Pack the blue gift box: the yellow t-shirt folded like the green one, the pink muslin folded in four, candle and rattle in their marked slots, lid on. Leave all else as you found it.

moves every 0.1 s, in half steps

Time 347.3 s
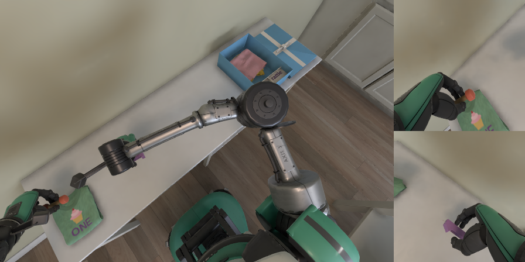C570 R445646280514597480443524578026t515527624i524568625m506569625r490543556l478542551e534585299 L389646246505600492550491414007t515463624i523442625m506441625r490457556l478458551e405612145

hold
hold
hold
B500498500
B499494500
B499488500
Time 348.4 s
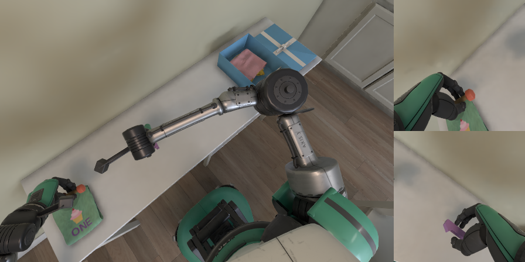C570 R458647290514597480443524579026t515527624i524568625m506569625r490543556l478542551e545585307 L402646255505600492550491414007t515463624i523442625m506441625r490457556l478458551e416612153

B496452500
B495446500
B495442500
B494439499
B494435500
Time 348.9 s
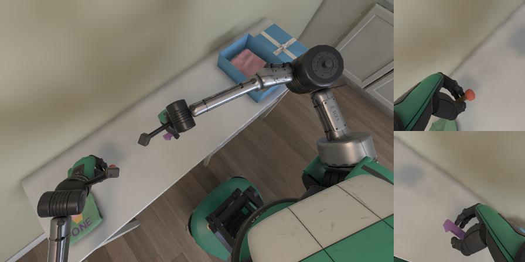C570 R482647306514597480443524579026t515527624i524568625m506569625r490543556l478542551e568585322 L426646271505600492550491414007t515463624i523442625m506441625r490457556l478458551e439612169

B494432500
B494430500
B493429499
B493428499
B493428499
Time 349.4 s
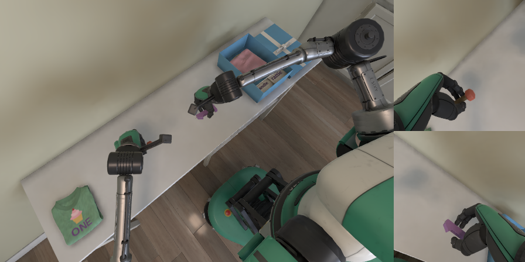C570 R512646326514597480443524579026t515527624i524568625m506569625r490543556l478542551e597585342 L456646292505600492550491414007t515463624i523442625m506441625r490457556l478458551e468612189

B494428500
B493429500
B494430500
B494432499
B494435499
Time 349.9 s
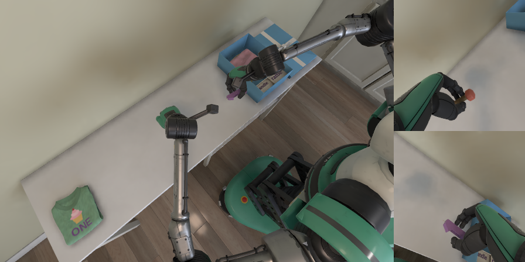C570 R541646347514597480443524579026t515527624i524568625m506569625r490543556l478542551e627585362 L485646312505600492549491414007t515463624i523442625m506441625r490457556l478458551e497612210

B494439499
B495443500
B495447500
B495451500
B496457499
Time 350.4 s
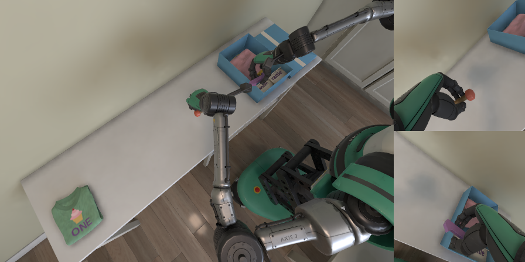C570 R564647362514597480443524579026t515527624i524568625m506569625r490543556l478542551e651585378 L508646327505600492549491413007t515463624i523442625m506441625r490457556l478458551e521612226

B497463500
B497469500
B498474500
B499481500
B499488500
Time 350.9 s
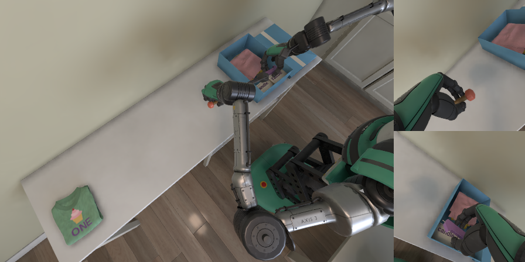C570 R575646370513597480443524579026t515527624i524568625m506569625r490543556l478542551e663585387 L519646335504600492549491413007t515463624i523442625m506441625r490457556l478458551e533612234

hold
hold
hold
hold
R502500501
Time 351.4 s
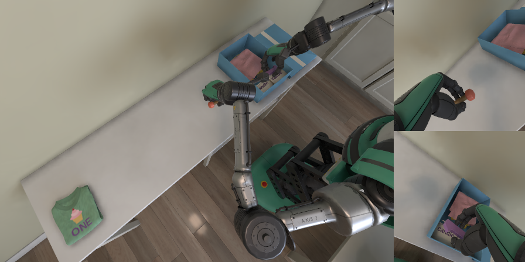C570 R575647370514597480443524579026t515527624i524568625m506569625r490543556l478542551e664585388 L519646335505600492549491413007t515463624i523442625m506441625r490457556l478458551e534612235

hold
hold
L500500498
hold
hold
hold
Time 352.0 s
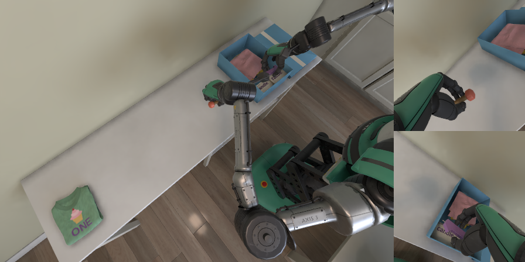C570 R576647370514597480443524579026t515527624i524568625m506569625r490543556l478542551e665585388 L519646335505600492549491413007t515463624i523442625m506441625r490457556l478458551e535612235

R502504500500498500500
R503510497500496500500
R505518497500492500500
R507520496500490500500
R508524498500490500500
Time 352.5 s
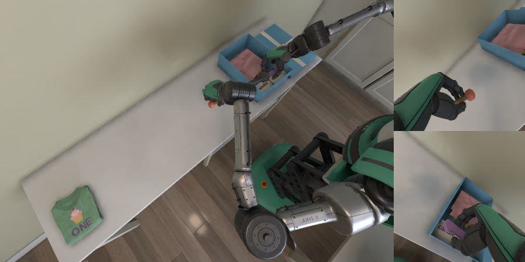C570 R577650369515597481439524576026t515527624i524568625m506569625r490543556l478542551e665587389 L519646335505600492549491413007t515463624i523442625m506441625r490457556l478458551e535612235

R508524498500490500500
R507524496500490500500
R507522494500490500500
R505524497
R504524499500496498500
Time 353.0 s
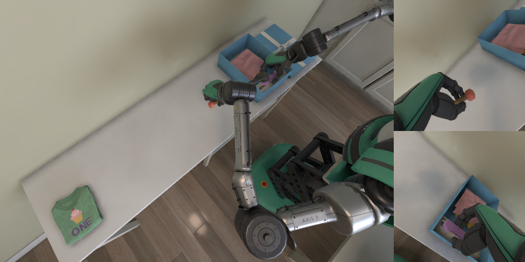C570 R578656369516597482434525571026t515527624i524568625m506569625r490543556l478542551e667590390 L519646335505600492549491413007t515463624i523442625m506441625r490457556l478458551e535612235

R502524500
R500524500500498498500
R500520500
R500514500
hold
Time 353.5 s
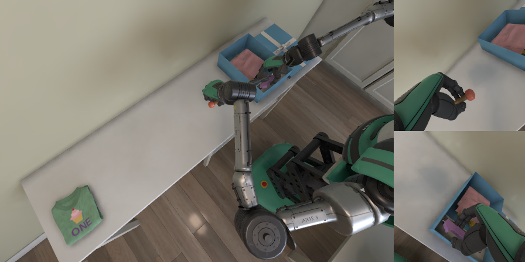C570 R578661369518597482434526570026t515527624i524568625m506569625r490543556l478542551e666592390 L519646335505600492549491413007t515463624i523442625m506441625r490457556l478458551e535612235

hold
R500498500
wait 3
R501500498498500500500
hold
hold
R500500500
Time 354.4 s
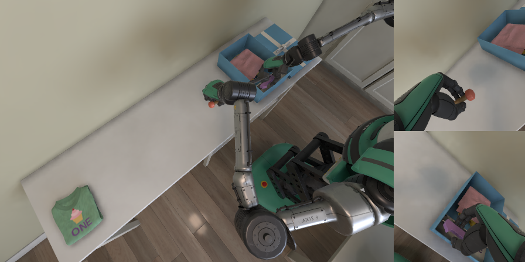C570 R578662368518597481433526570026t515527624i524568625m506569625r490543556l478542551e666593391 L519646335505600492549491413007t515463624i523442625m506441625r490457556l478458551e535612235

Re497492497
hold
hold
hold
hold
Rt501505499m500497499
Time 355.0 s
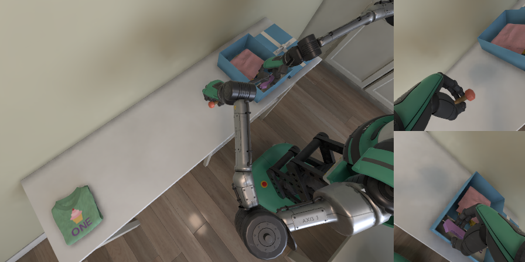C570 R578662368518597481433526570026t515527624i524568625m506569625r490543556l478542551e666592390 L519646335505600492549491413007t515463624i523442625m506441625r490457556l478458551e535612235

R501500498502498500500t500502500i500499500m500499500
Rt500499500i500501500m500501500
Rt500499500i500502500m500502500
Rt500498500i500502500m500502500
Rt500498500i500503500m500502500
